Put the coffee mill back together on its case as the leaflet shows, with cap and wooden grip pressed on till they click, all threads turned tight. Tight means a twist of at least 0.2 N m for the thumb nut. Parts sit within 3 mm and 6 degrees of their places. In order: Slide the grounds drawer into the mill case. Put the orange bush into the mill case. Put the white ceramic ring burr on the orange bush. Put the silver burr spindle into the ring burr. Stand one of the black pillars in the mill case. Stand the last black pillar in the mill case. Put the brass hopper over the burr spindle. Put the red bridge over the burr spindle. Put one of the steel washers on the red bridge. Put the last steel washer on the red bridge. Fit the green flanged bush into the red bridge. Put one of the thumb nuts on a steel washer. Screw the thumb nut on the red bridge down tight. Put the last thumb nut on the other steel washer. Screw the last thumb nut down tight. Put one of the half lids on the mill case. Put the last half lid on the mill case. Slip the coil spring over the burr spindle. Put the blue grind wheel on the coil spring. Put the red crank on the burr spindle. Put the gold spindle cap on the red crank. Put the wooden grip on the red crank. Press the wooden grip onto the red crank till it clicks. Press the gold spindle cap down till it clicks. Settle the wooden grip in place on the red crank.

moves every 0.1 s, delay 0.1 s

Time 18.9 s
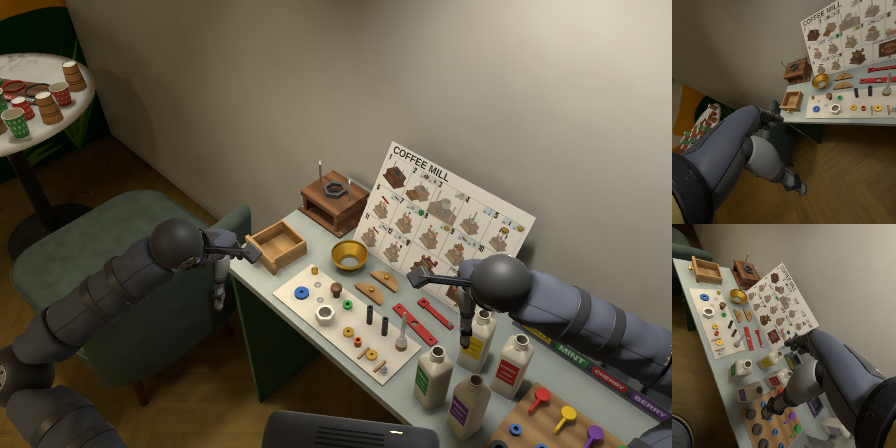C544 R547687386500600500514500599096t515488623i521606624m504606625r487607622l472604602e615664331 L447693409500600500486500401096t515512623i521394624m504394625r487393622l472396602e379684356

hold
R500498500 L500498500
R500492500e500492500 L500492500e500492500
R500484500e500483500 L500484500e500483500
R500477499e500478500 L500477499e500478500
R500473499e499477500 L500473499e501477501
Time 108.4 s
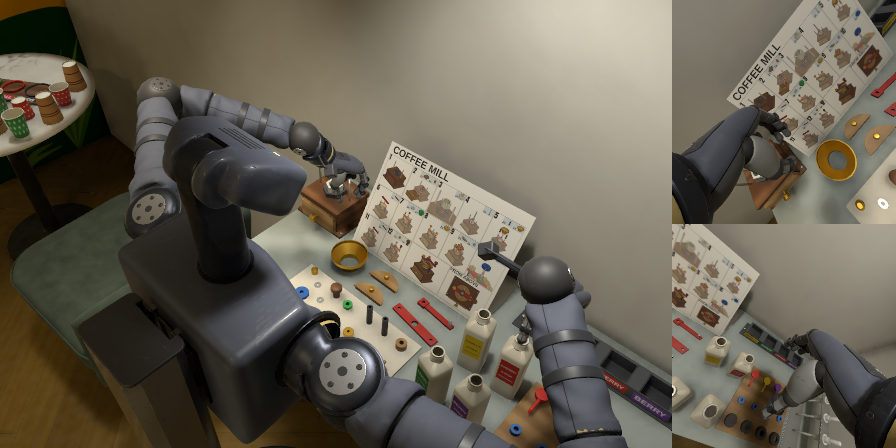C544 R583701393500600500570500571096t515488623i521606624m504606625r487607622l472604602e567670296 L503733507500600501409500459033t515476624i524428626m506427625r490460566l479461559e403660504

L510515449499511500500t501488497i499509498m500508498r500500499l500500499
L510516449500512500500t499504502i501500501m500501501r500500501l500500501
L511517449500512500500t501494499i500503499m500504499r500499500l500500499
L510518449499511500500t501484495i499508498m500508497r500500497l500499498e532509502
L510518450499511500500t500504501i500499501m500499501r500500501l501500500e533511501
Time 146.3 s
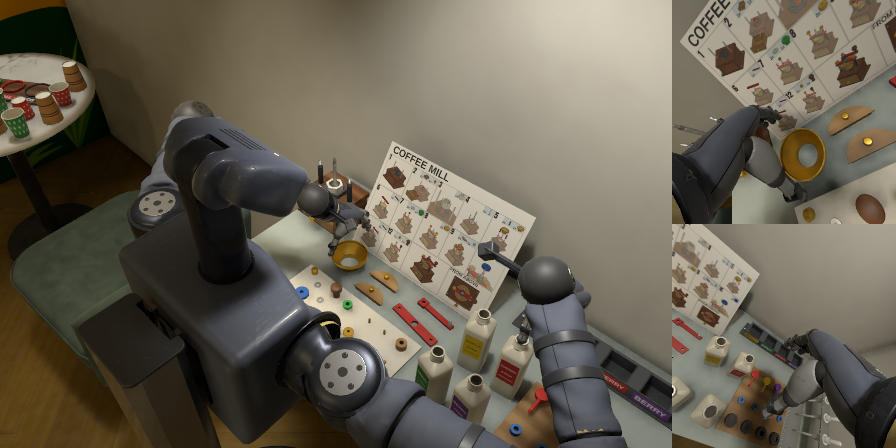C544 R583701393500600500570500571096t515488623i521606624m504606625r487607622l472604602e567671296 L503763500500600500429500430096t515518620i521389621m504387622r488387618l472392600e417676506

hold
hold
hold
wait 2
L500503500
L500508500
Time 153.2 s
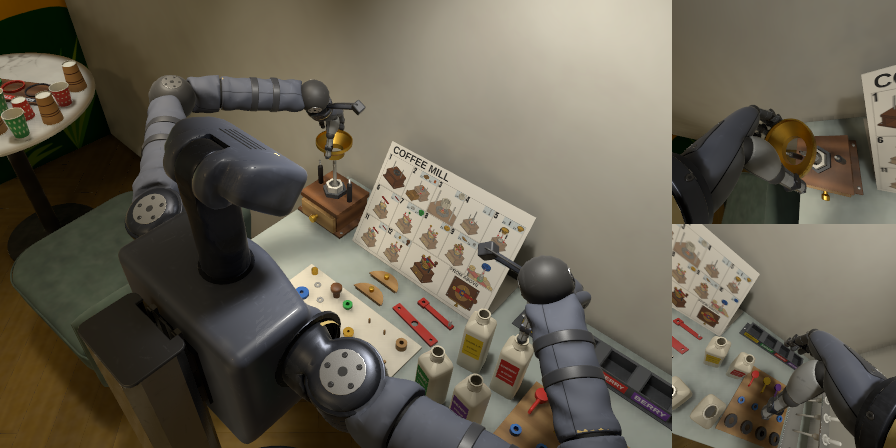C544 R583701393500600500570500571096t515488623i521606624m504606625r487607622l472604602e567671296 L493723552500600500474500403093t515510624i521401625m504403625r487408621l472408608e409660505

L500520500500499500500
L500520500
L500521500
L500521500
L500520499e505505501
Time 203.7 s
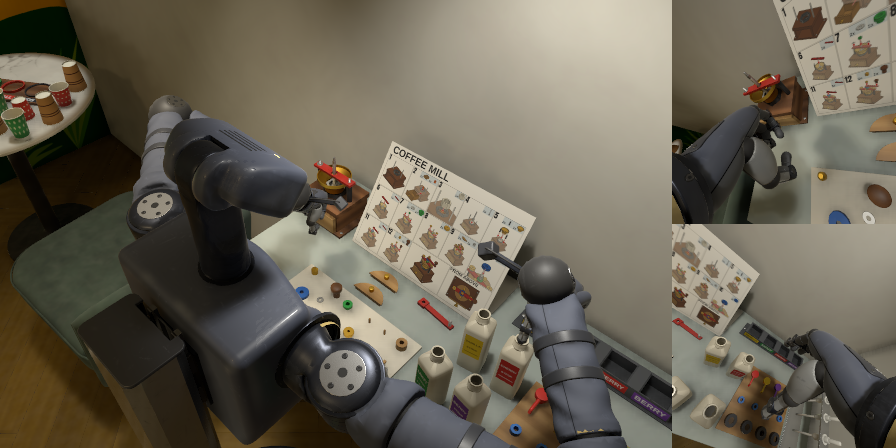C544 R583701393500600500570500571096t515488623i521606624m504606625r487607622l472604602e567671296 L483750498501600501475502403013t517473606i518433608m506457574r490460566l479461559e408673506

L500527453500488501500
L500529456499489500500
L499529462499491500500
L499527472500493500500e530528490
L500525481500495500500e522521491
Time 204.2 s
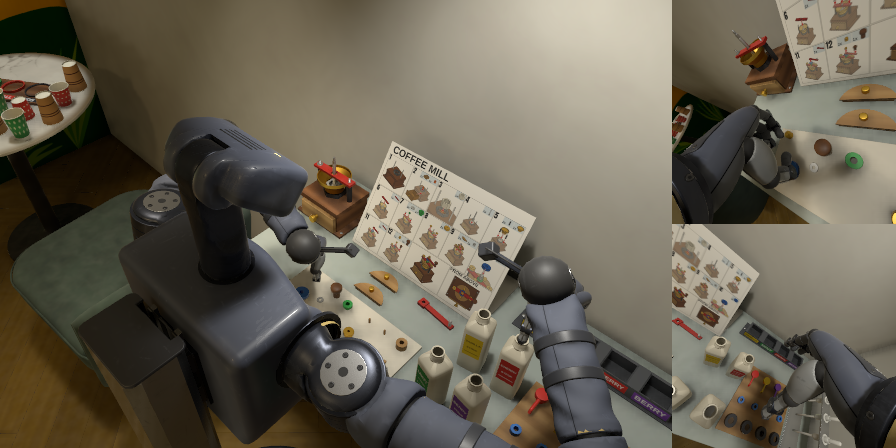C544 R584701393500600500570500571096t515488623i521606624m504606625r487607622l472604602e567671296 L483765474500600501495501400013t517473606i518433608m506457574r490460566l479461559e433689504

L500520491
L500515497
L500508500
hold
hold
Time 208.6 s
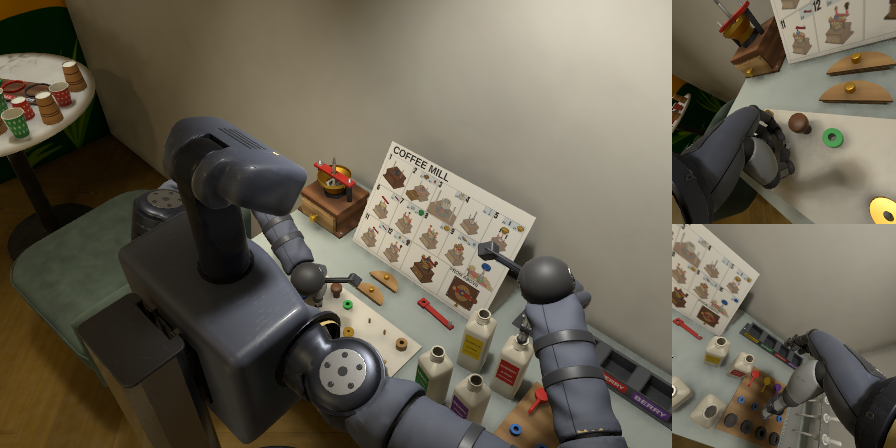C544 R583701393500600500570500571096t515488623i521606624m504606625r487607622l472604602e567670296 L484781469500600501498501400005t517467606i518440607m506456564r490458558l478459552e439699500

L508470530500509500500
L510469537500511500500
L511470541500513500500
L512472543500513500500e467467507
L512473544500513500500e468470504
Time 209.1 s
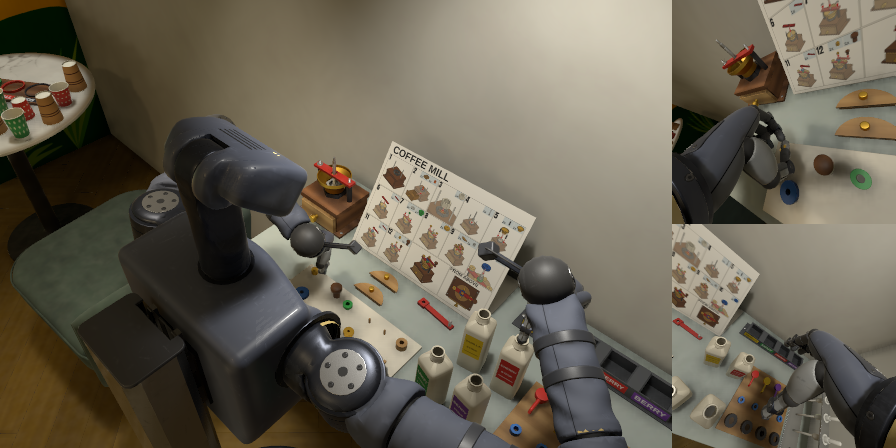C544 R583701393500600500570500571096t515488623i521606624m504606625r487607622l472604602e567671296 L488766486500600501481501402005t517467606i518440607m506456564r490458558l478459552e427683506

L512474544500514500500e469473501
L512474545500514499500e473477499
L512476545501514499500
L512477545501514500500
L512478545500514500500
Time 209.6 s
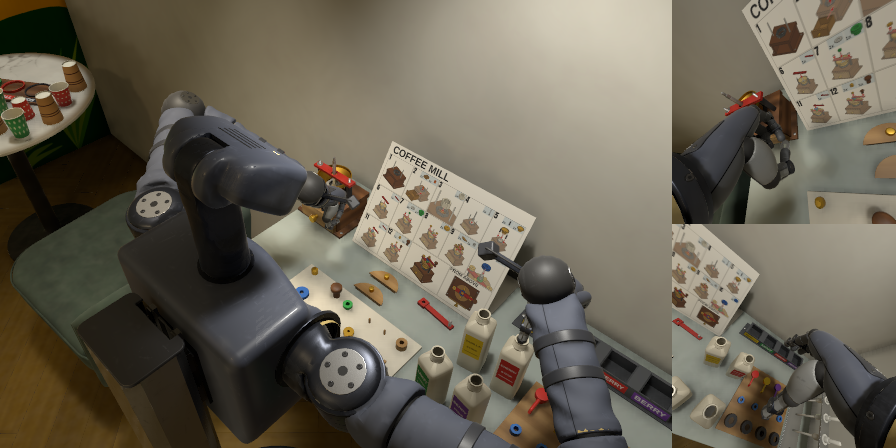C544 R583701393500600500570500571096t515488623i521606624m504606625r487607622l472604602e567670296 L495752510501600501457501410005t517467606i518440607m506456564r490458558l478459552e412669506

L512478546500514500500
L512481544501514500500e499490499
L511485540501512499500e502490499
L510491534500511499500
L507499526500508500500
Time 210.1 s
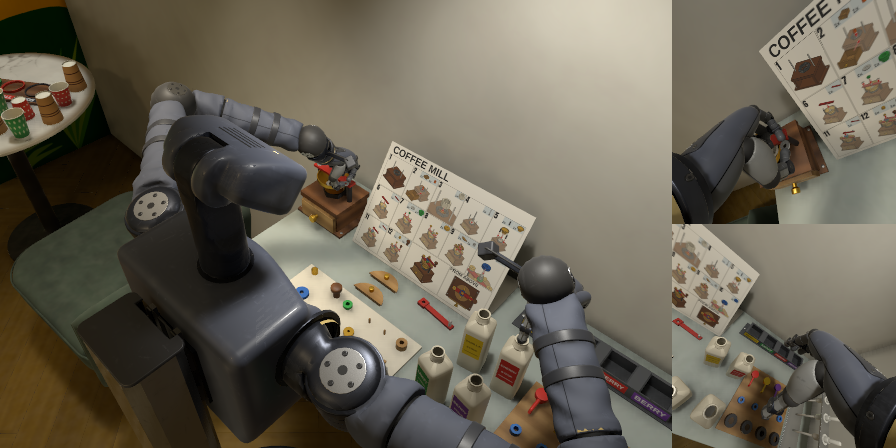C544 R583701393500600500570500571096t515488623i521606624m504606625r487607622l472604602e567670296 L501741533501600501436501423005t517467606i518440607m506456564r490458558l478459552e409664505

L505505519501506500500
L502510510
L500511503
L500508499500500500500
hold
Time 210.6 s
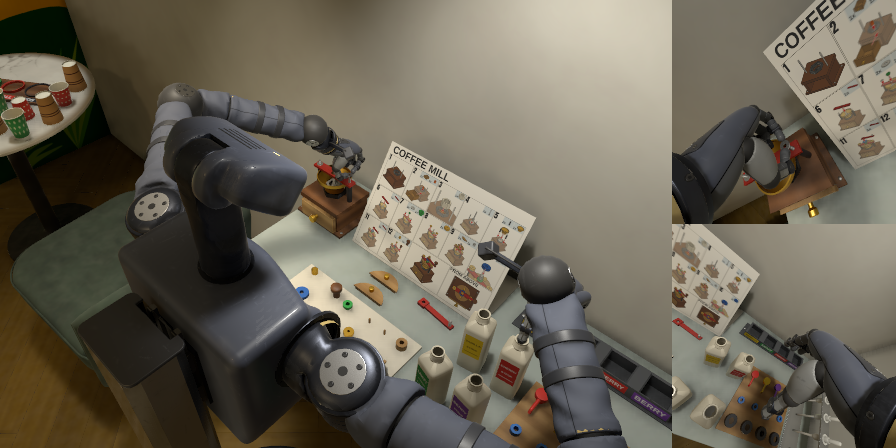C544 R583701393500600500570500571096t515488623i521606624m504606625r487607622l472604602e567670296 L503744542501600501429501430005t517467606i518440607m506456564r490458558l478459552e412665506

hold
hold
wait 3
L500501501
hold
hold
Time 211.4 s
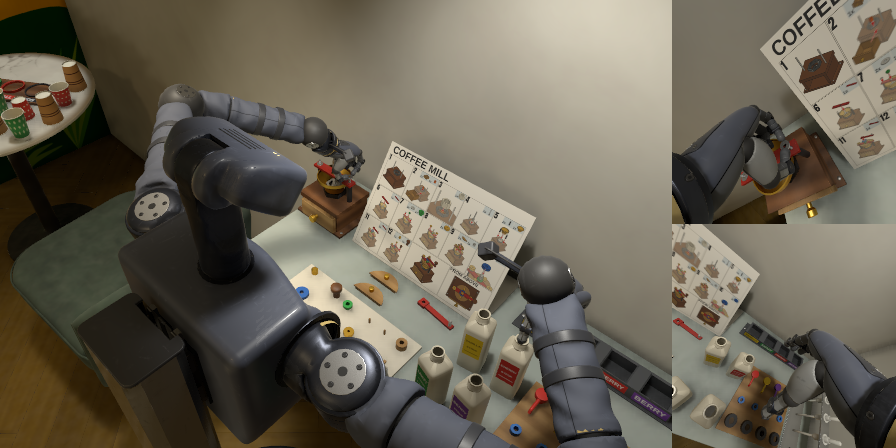C544 R583701393500600500570500571096t515488623i521606624m504606625r487607622l472604602e567670296 L503745542501600501429501430005t517467606i518440607m506456564r490458558l478459552e413666506

hold
hold
hold
L500501500
hold
L500500500
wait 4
L500501500
L500502500
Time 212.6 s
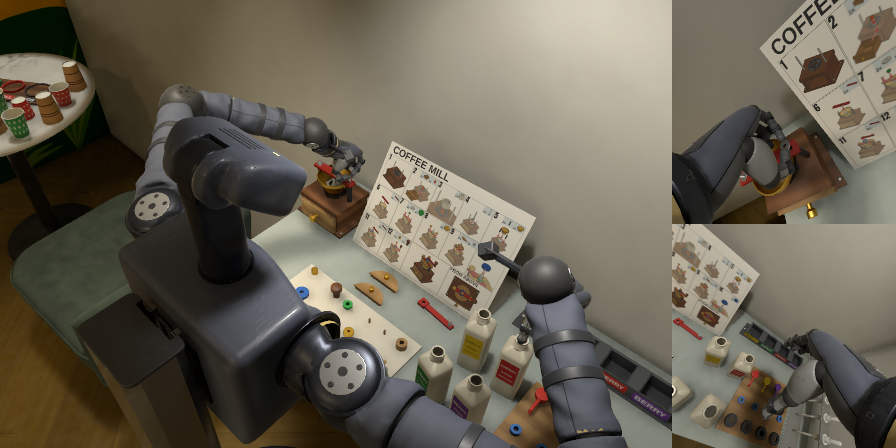C544 R583701393500600500570500571096t515488623i521606624m504606625r487607622l472604602e567670296 L503745542501600501429501430005t517467606i518440607m506456564r490458558l478459552e413666506

L500503500
L500502500
L500502500
hold
hold
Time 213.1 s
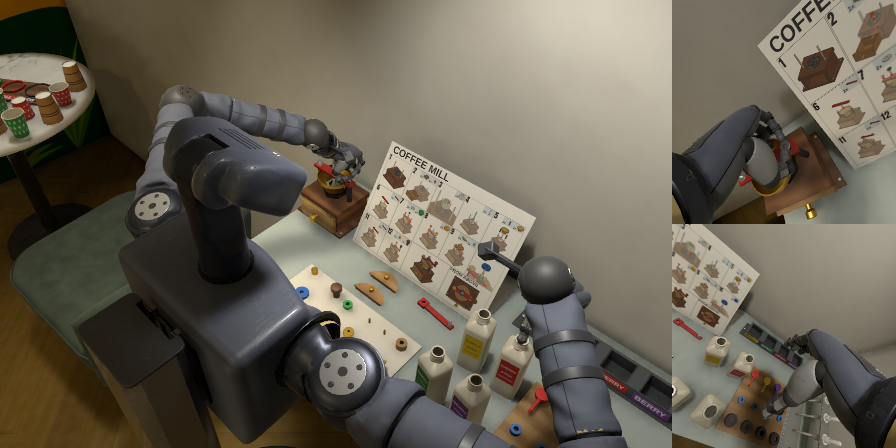C544 R583701393500600500570500571096t515488623i521606624m504606625r487607622l472604602e567670296 L503746542501600501429501430005t517467606i518440607m506456564r490458558l478459552e413666506

hold
L500500500
L500501500
L500503500
L499505500
L499505500
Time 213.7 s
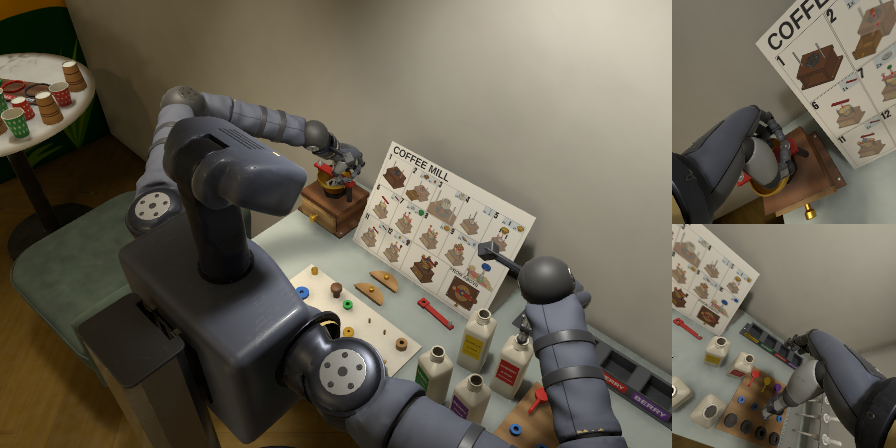C544 R583701393500600500570500571096t515488623i521606624m504606625r487607622l472604602e567670296 L503748542501600501429501430005t517467606i518440607m506456564r490458558l478459552e413667506

L499505500
hold
L500502500
hold
hold
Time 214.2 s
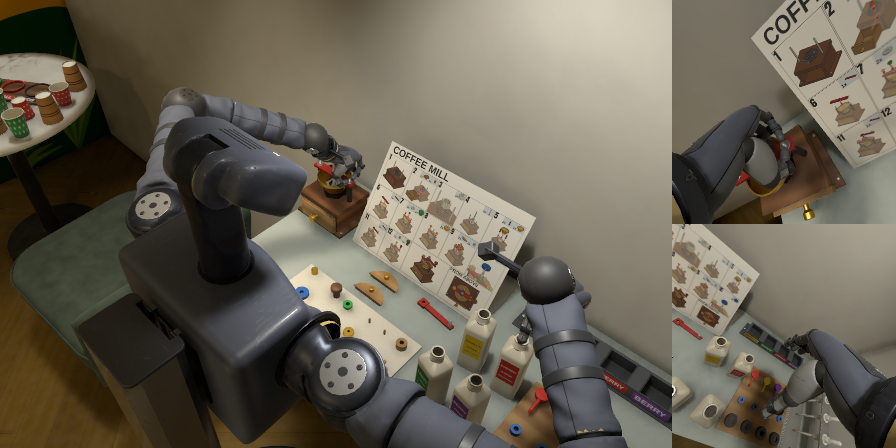C544 R583701393500600500570500571096t515488623i521606624m504606625r487607622l472604602e567670296 L503749542501600501429501430005t517467606i518440607m506456564r490458558l478459552e414668506

hold
Lt500498499i500502499
Lt501500500i500501500
Lt500502500i500498500
Lt500504501i500497500
Lt499505500i499494500m500500501r500500501l500500501
Li499495500m500501505r500500502l501502503
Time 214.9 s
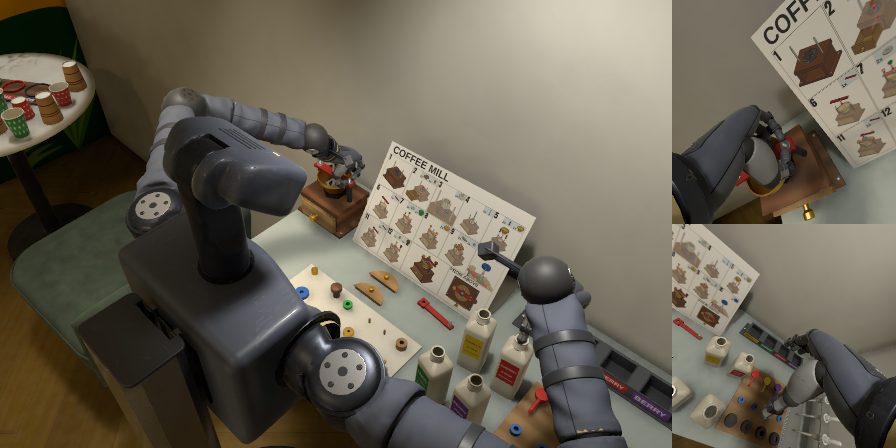C544 R583701393500600500570500571096t515488623i521606624m504606625r487607622l472604602e567670296 L503749542501600501429501430007t518469607i518438608m506456564r490458558l478459552e414668506

Lm500500506l501502503
Lt500501500m500500506r501503504l500501502
Lm500500505r501502504l500500502
Ll500500502
L500498500r500500502
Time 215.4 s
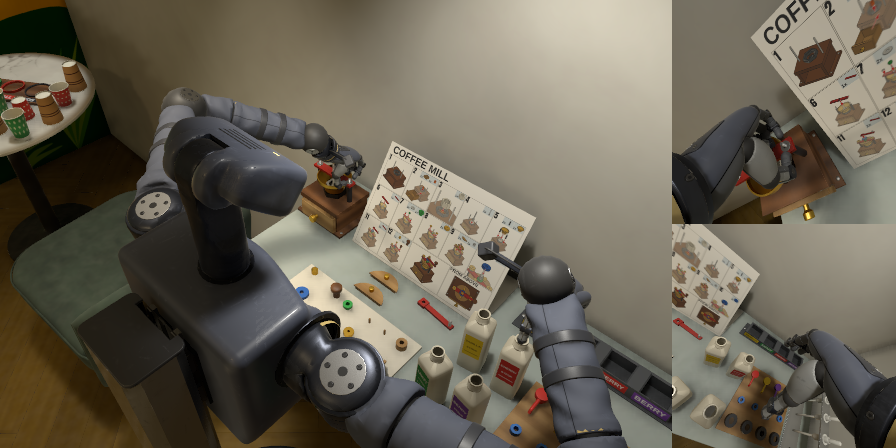C544 R583701393500600500570500571096t515488623i521606624m504606625r487607622l472604602e567670296 L503749542501600501429501430013t517473606i517433608m506456572r490461562l478461555e414668506

L500495500m500500501l500500502
L500489500r499500502
L500483500l500500502
L499481500r500499501e497490499
L499484500r500499501l501500501e498491499
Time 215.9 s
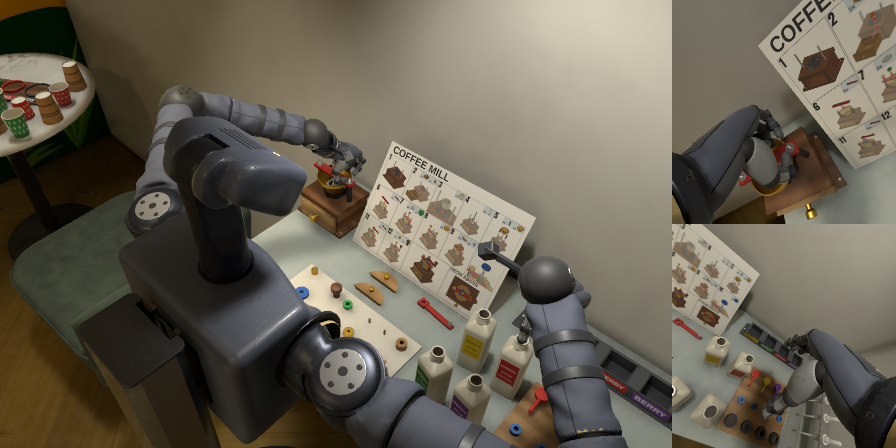C544 R583701393500600500570500571096t515488623i521606624m504606625r487607622l472604602e567670296 L503745542501600501429502429013t517473606i517433608m506456574r490461565l478461558e413666506

L500490500
hold
hold
L500500500
hold
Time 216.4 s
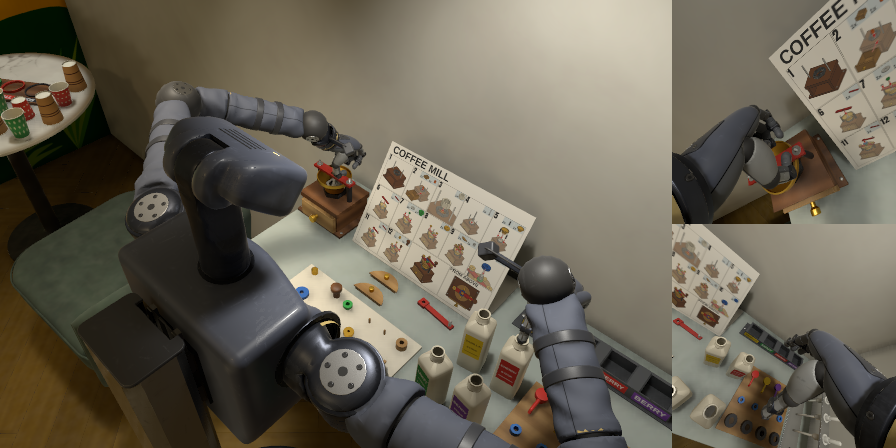C544 R583701393500600500570500571096t515488623i521606624m504606625r487607622l472604602e567670296 L503740542501600501429501430013t517473606i517433608m506456574r490460566l479461559e412664505

hold
Lt500501501i500499502m500500501
Lt501506509i499491511m499499510
Lt502519517i500476517m498491532
Lt501529516i504467514m499463547
Lt499530508i507473505m501441538
Lt497521500i506489500m502454518
Li503496499m502473502
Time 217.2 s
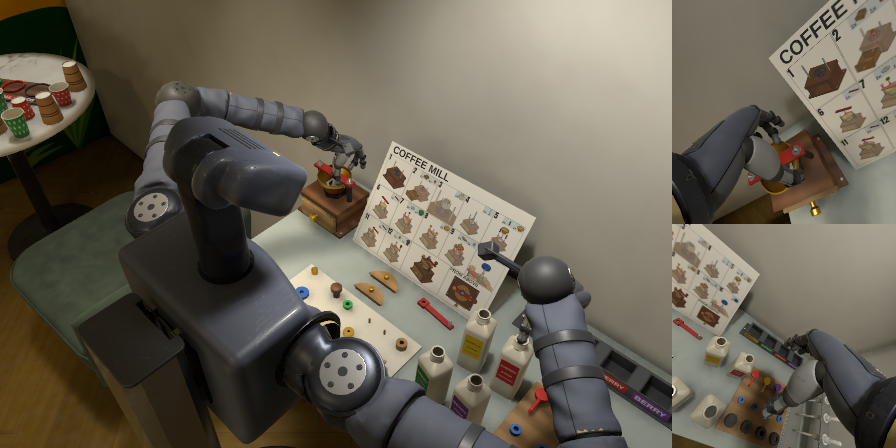C544 R583701393500600500570500571096t515488623i521606624m504606625r487607622l472604602e567670296 L503740542501600501429501430076t518502625i520399626m505424623r490460566l479461559e412664505

Lm500488499
Lm500493500
Lt499501500
hold
hold
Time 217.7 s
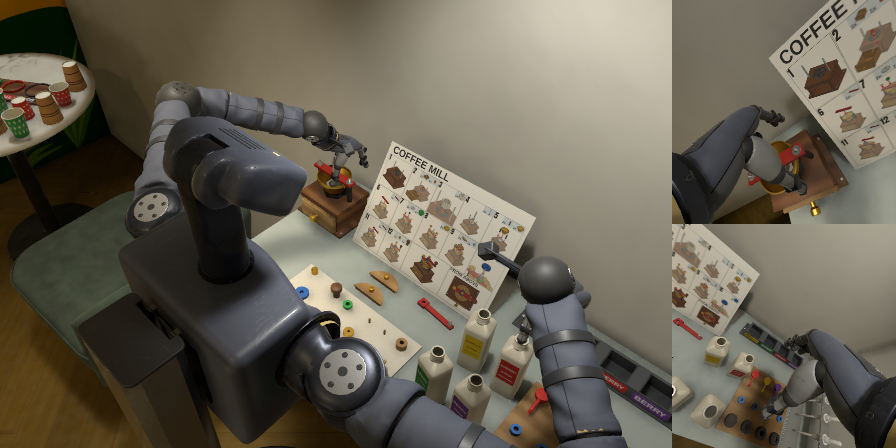C544 R583701393500600500570500571096t515488623i521606624m504606625r487607622l472604602e567670296 L503740542501600501429501430096t515512623i523395625m506394625r490460566l479461559e412664505

L500493497500501500500t500487502i501508501m500509500
L500487492500503500500t500486502i501512501m500512500
L499487479500506500500t500486501i500512500m500512500
L498493466500509500500i500510500m500512500
L498501455500513500500i500511500m500512500
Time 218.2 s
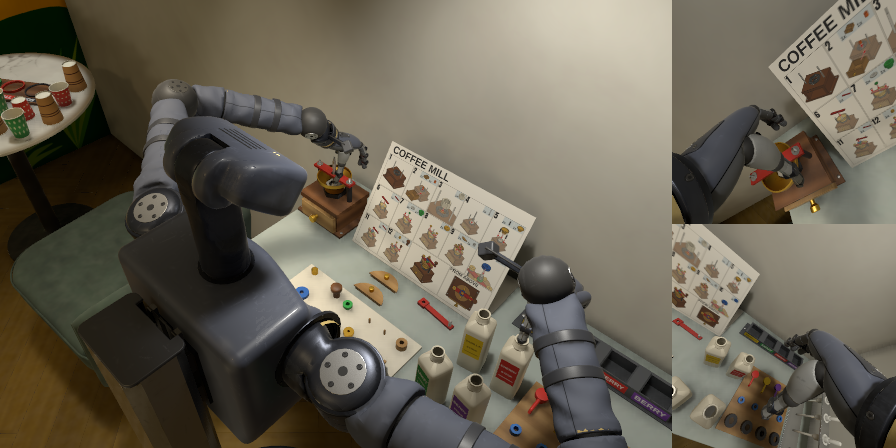C544 R584701393500600500570500571096t515488623i521606624m504606625r487607622l472604602e567670296 L503737538501600501426501433079t515500625i524407626m506405625r490460566l479461559e409662505

L498508448499515500500i500512500m500512500e491499498
L498513446499515500500t500499498i500511500m500512500
L499515446500515500500t500492499i500511500m500511500
L499517446500516501500t500489500i500505500m500505500
L498518446499516501500t500489500i500504500m500504500
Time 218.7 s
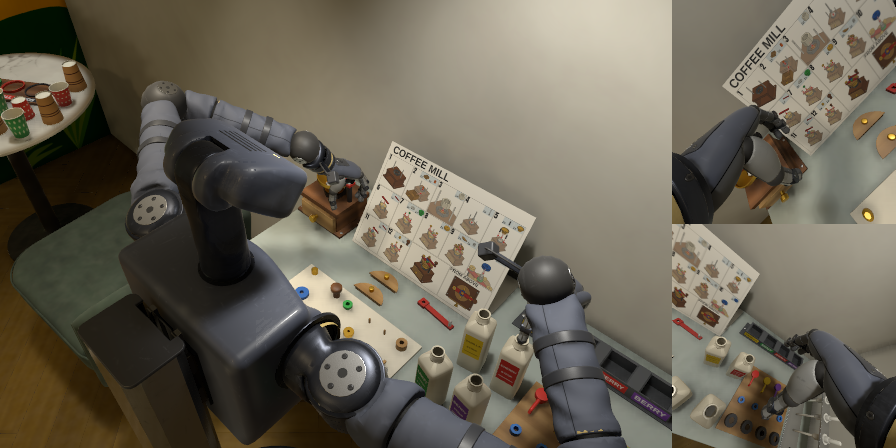C544 R583701393500600500570500571096t515488623i521606624m504606625r487607622l472604602e567671296 L502741511501600501411502454055t515493624i524424626m506424625r490460566l479461559e405663504

L498519447499515500500t500498500m500501500
L498520448499515500500t500492499i499507499m500507499r500500499l500500499e510509503
L499521448499515500500t500498500i500501500m500501500r500500499l500501500e516511503
L499523449500514500500t500495500i500499500r500499500e520514503
L498525452500513500500t500492499i500501499m500502499r500499500e519520503
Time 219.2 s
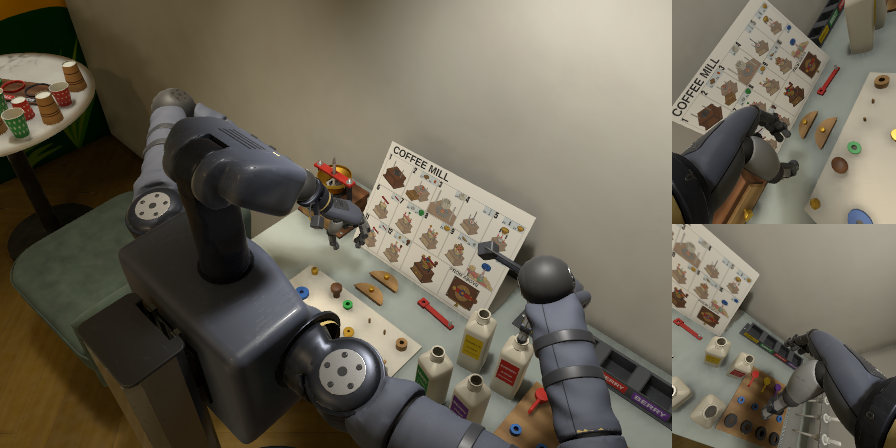C544 R583701393500600500570500571096t515488623i521606624m504606625r487607622l472604602e567670296 L502751483501600500402501481036t515481624i523431625m506430625r490460566l479461559e410669506

L498525458500512500500t500497500i500499500m500499500r500500501
L499525469499509500500
L500524480499506500500
L500521490500503500500l500499500
L499515497t500501500
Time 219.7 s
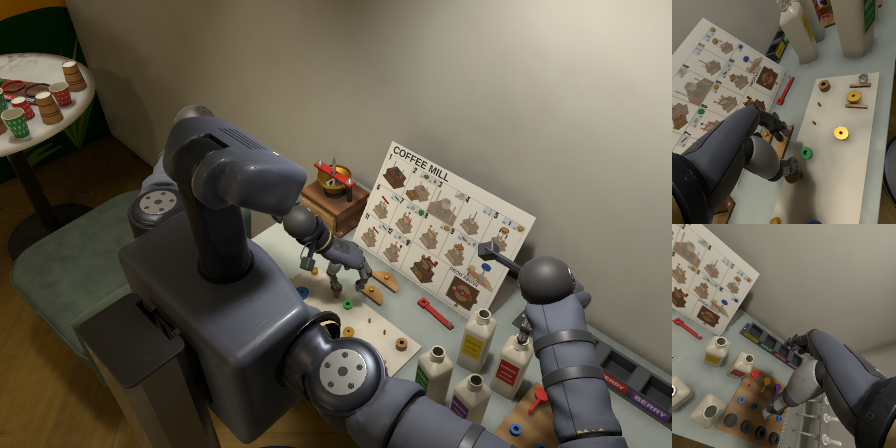C544 R583701393500600500570500571096t515488623i521606624m504606625r487607622l472604602e567670296 L502764463500600500400500500035t515478624i523428625m506428625r490460566l479462559e419680506

L499508501500500500500
hold
L500500500
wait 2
L500503500
L500508500
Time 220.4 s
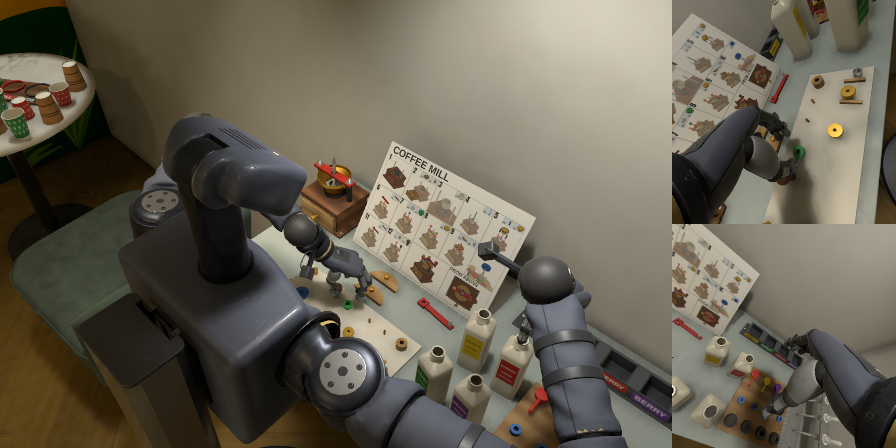C544 R583701393500600500570500571096t515488623i521606624m504606625r487607622l472604602e567670296 L501769463500600500400500501036t515479624i524428625m506428625r490460566l478461559e419683506

L500514500
L500518501
L499519500
L499516500e504509498
L500510500
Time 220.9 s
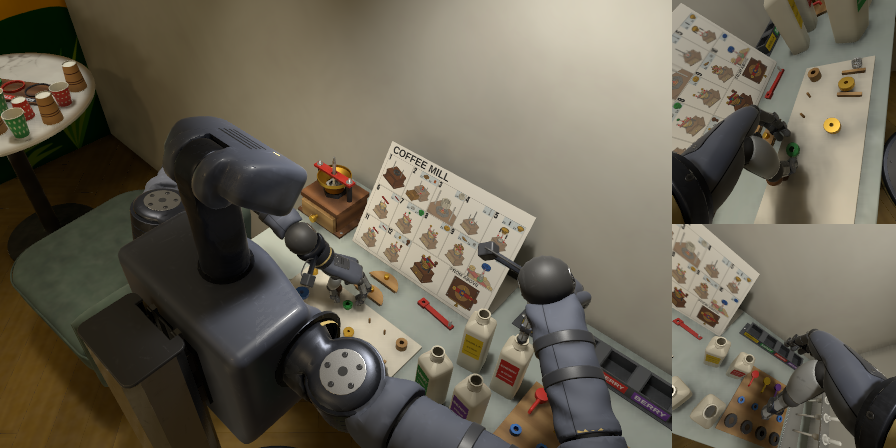C544 R583701393500600500570500571096t515488623i521606624m504606625r487607622l472604602e567670296 L501776463500600500400500501036t515479624i524428625m506428625r490460566l478461559e420689505

L500505501
L500502500
hold
hold
Lt500496500i500504500m500504500
Lt500495500i500505500
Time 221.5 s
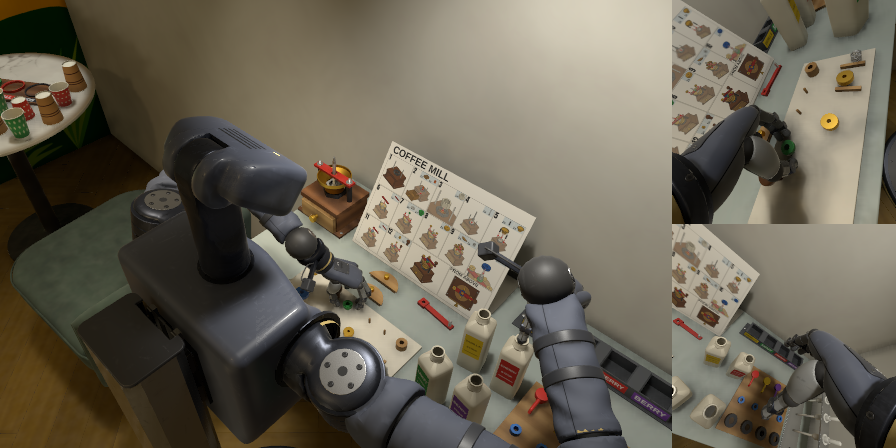C544 R583701393500600500570500571096t515488623i521606624m504606625r487607622l472604602e567670296 L501779463500600500400500501036t515479624i524428625m506428625r490460566l478461559e421690505

Li500505500m500505500
Lt500496500i500505500m500505500
Lt500496500i500505500m500505500
Lt500496500i500505500m500505500
Lt500496500i500505500m500505500
